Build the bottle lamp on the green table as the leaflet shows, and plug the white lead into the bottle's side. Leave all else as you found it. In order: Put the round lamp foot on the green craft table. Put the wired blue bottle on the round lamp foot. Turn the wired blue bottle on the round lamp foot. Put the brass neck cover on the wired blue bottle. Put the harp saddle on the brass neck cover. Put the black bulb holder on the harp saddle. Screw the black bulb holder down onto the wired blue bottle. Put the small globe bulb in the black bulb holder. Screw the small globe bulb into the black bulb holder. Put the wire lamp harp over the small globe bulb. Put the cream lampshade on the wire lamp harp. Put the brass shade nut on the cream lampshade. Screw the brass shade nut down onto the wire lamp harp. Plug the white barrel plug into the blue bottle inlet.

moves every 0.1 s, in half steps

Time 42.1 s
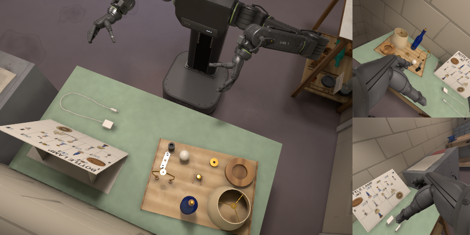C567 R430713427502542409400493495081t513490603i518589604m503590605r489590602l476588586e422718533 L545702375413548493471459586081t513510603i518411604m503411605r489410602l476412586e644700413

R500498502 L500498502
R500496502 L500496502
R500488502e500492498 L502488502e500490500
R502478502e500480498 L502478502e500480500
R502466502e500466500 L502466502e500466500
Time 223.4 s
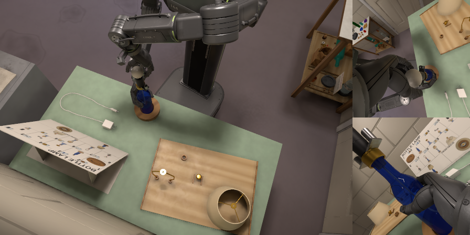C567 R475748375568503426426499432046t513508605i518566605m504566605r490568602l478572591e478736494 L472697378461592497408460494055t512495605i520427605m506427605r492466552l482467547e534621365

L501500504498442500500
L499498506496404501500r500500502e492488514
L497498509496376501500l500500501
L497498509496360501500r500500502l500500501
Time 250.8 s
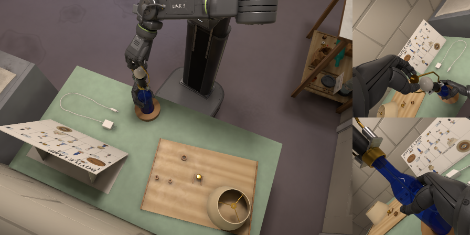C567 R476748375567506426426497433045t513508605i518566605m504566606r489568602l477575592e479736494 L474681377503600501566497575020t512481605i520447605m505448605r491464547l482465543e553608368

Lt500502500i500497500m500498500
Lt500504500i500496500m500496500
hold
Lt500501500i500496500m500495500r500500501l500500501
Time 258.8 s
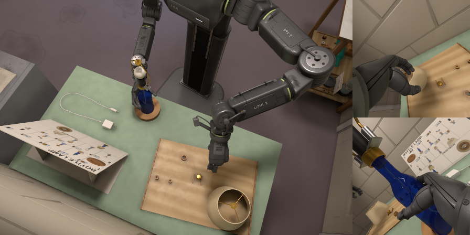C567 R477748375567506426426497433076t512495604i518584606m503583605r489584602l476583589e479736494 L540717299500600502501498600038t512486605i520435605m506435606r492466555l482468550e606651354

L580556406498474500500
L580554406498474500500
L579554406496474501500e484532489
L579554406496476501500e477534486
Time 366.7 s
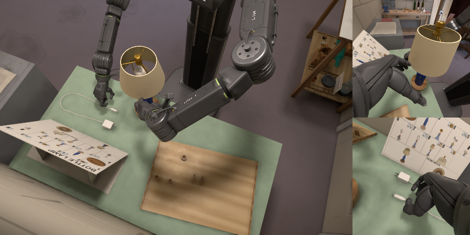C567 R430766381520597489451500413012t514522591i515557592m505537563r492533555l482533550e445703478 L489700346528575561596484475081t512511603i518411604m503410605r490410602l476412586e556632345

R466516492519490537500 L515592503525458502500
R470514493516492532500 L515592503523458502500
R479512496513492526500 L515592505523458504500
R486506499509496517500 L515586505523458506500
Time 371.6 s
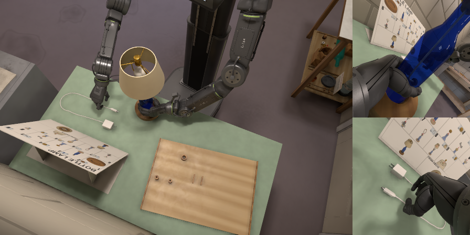C567 R424769380500600500456500410012t514522591i515557592m505537563r492533555l482533550e446703472 L471765381426519565566500575041t514489604i517435605m503434605r490431602l477423591e565702383

Li500521495r500508499
hold
hold
hold
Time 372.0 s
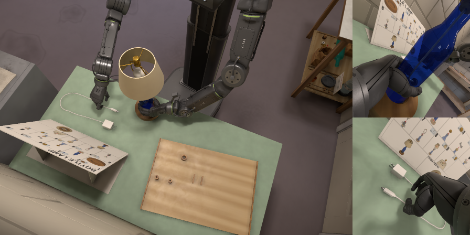C567 R424769380500600500456500410012t514522591i515557592m505537563r492533555l482533550e446703472 L471765381426519565566501575041t514489604i517436604m503435605r489431602l477423591e565702383

hold
L502500498t500463490i500520496
hold
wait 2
R511516496500496502500
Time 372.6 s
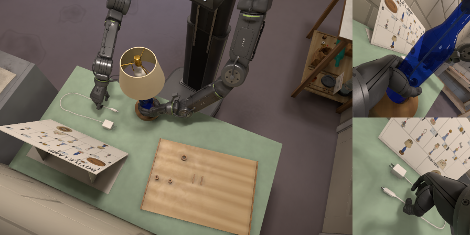C567 R424769380500600500456500410012t514522591i515557592m505537563r492533555l482533550e446703472 L471765380426519565566501575042t514489604i518436604m503435605r489431602l477423591e564702383

R523534492500494502500 L502498500
R530548488500492500500
R529552491500492500500
R523546494
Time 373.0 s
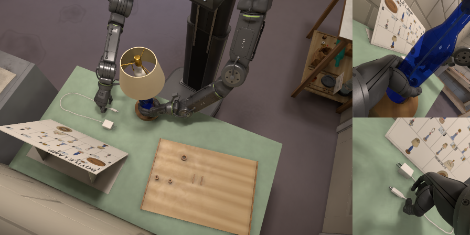C567 R427775378500600500459500409012t514522591i515557592m505537563r492533555l482533550e449704468 L471765380426519565566501575042t513489604i518436604m503435605r489431602l477423591e565702383

R514538497
R506524501 Lt500463490
R502512502
hold
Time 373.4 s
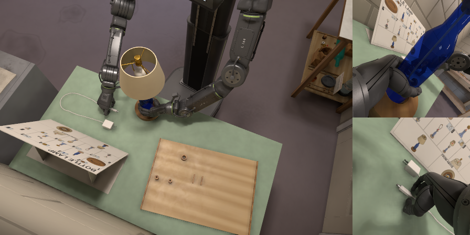C567 R429781378500600500461500408012t514522591i515557592m505537563r492533555l482533550e451704466 L471765380426519565566501575042t513489604i518436604m503435605r489431602l477423591e565702383

hold
hold
R502500500
R502502500
R500506500 Ll500501500
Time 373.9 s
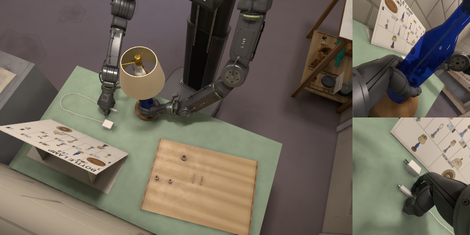C567 R429782378500600500461500408012t514522591i515557591m505537563r492533555l482533550e451704465 L471765380426519565566501575042t513489604i518436604m503435605r489431602l477423591e565702383

R500508500
R502498502 L502498502500500500500
Ri499500501
R500498502
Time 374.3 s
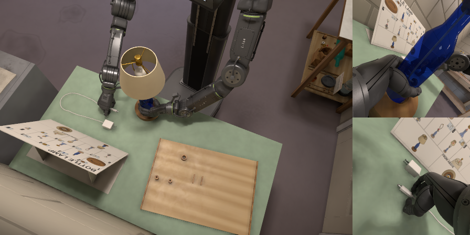C567 R429782378500600500461500408012t514522591i514556591m505537563r492533555l482533550e451704465 L471765380426519565566501575042t513489604i518436604m503435605r489431602l477422591e565702383

hold
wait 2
Rt500502500i500499501
Rt500505500i500495500
hold
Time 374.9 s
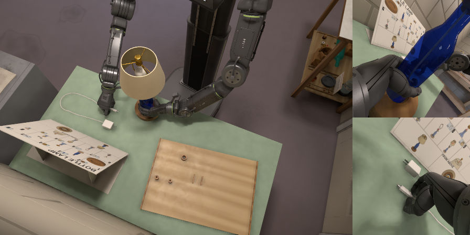C567 R429782378500600500461500408008t514525591i515554592m505537563r492533555l482533550e451704465 L471765380426519565566501575041t513489604i518436604m503435605r489431602l477422591e565702383

Ri501495500
Rt500502500i500495500
Ri500495500
Rt500502500i500495500
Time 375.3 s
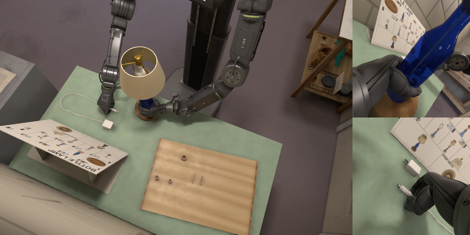C567 R429782378500600500461500408002t514527591i515548592m505537563r492533555l482533550e451704465 L471765380426519565566501575041t513489604i518436604m503435605r489431602l477422591e565702383

Rt500502500i500495500
Rt500500499i500499499
Rt501505497i501495497m500500498l500500499
Rt502510494i502491494m500500497r500500498l500500498 Lt500463490m501512497l501500500
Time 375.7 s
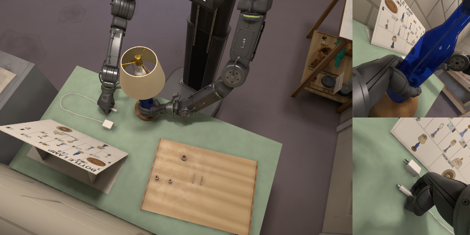C567 R429782378500600500461500408000t514528590i516546591m505537562r492533555l482533549e451704465 L471765380426519565566501575041t513489604i518436604m503435605r489431602l477422591e565702383

hold
Rt501506498i501495498m500500497r500500497l501500498
Rm500500497l501500498
Rr500500498 Li499519496l499500500
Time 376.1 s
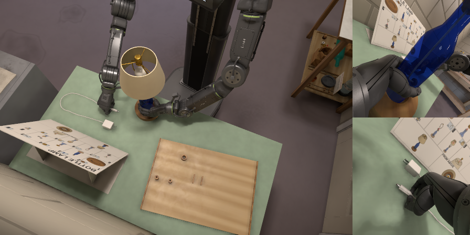C567 R429782378500600500461500408000t515529590i516546591m505537558r492533552l482533547e451704465 L471765380426519565566500575041t512489604i518436604m504435605r489431602l477422590e565702383

Rm500500497r500500498l500500498
hold
Rm500500498r500500498l500500498
Rm500500498r500501498
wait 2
R500488502m500501498r500501499l500501499
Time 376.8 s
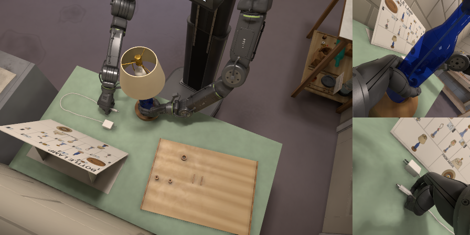C567 R429782378500600500461500408000t515529590i516546591m505537554r492534549l482533544e451704465 L471765380426519565566500575041t512489603i517436604m504435605r489431602l477421590e565702383

R503476504
R507468507
R514464512
R522470520500508500500r500501499l500501499
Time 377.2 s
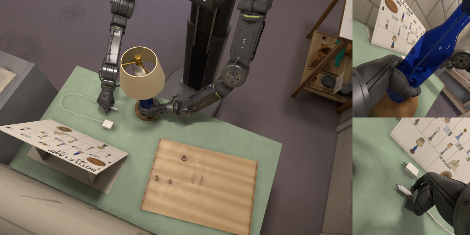C567 R430778378500600500461500408000t515529590i516546591m505538552r492535548l482534543e450705468 L471765380426519565566500575041t512489603i517436604m504435605r489431602l477421590e565702383

R529476527500518500500
R541480537500528500500
R551480546500532500500t501507497i501493496r499501499
R554480551500534500500t501508496i502492495 Lt502464490
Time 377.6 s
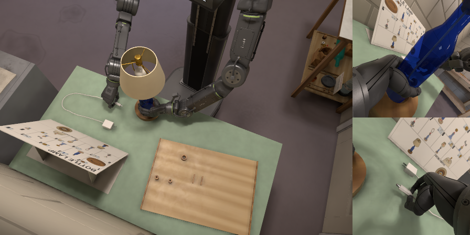C567 R436774384500600500449500414000t515530590i516546591m505538552r492536547l482535543e456708476 L471765380426519565566500575041t512489603i517436604m504435605r489431602l477421590e565702383

R557480555500534500500t501509496i502491495
R557480555500534500500t501510495i501490494
R556480553500534502500t502512494i498489493
R549482548500532502500t503513494i500488493e561510534
